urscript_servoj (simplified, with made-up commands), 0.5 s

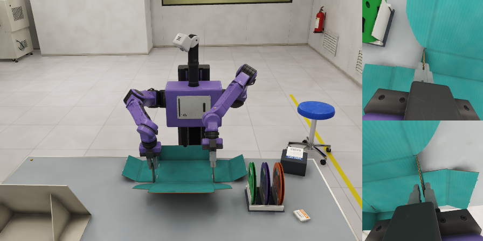R joints 115 16 52 50 -12 -111 58, 624 -186 902, -13 3 -99, 2 -100 -3, 14. L joints 140 9 35 94 -55 -48 78, 619 96 902, 53 3 -84, 3 -100 -2, 2. Torso joints 605. Base. Camera 1929 35 1744, -90 -6 -42, -5 100 -3
right: servoj([2.0016, 0.2808, 0.9073, 0.8654, -0.2052, -1.9318, 1.0136])
right: rq_move(218)
left: servoj([2.4503, 0.1589, 0.6023, 1.6411, -0.9630, -0.8310, 1.3638])
left: rq_move(250)
set_torso([0.605])
set_base([0.000, 0.000, 0.0000])

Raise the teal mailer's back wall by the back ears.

right: servoj([1.9747, 0.2533, 0.8959, 0.8197, -0.0901, -2.0701, 1.0705])
left: servoj([2.6681, -0.0770, 0.4336, 1.9198, -1.4724, -0.5141, 1.9434])
left: rq_move(255)
set_base([0.000, 0.000, 0.0001])
